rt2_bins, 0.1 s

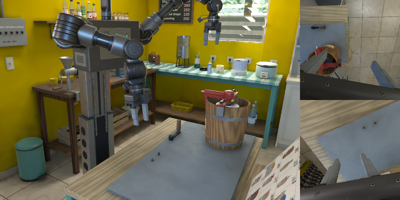R 583 -216 257, 12 6 -99, -12 99 5, 50. L 448 475 527, 0 0 -100, 0 100 0, 110. Base. Camera 1285 -851 640, -68 67 -30, 70 72 1

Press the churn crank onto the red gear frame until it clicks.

0 122 144 120 129 125 134 138 128 128 128 128 128 128 0 128 128 128
